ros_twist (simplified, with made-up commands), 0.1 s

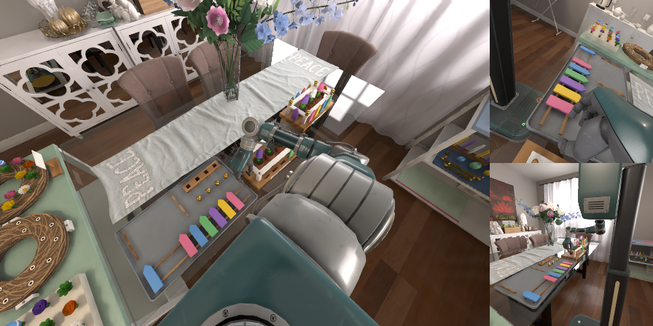R 303 -269 111, -25 1 -97, 2 100 0, 23, tips 14 21 124, 15 73 125, 6 43 74, -10 40 66, -21 39 60. Base. Head -46 60. Camera 98 -53 754, 34 -35 -87, -72 -69 0

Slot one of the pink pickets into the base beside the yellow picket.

twist: {linear: {x: 0.046, y: 0.176, z: -0.079}, angular: {x: 0.03, y: 0.35, z: 0.00}}
gripper: {position: 0.022}
thumb: {thumb_x: 0.000, thumb_y: 0.000, thumb_z: 0.000}
index: {index_x: 0.000, index_y: 0.000, index_z: 0.000}
middle: {middle_x: 0.000, middle_y: 0.000, middle_z: 0.000}
ring: {ring_x: 0.000, ring_y: 0.000, ring_z: 0.000}
little: {little_x: 0.000, little_y: 0.000, little_z: 0.000}
cmd_vel: {linear: {x: 0.000, y: 0.000}, angular: {z: 0.00}}
head: {pan: 0.00, tilt: 0.00}
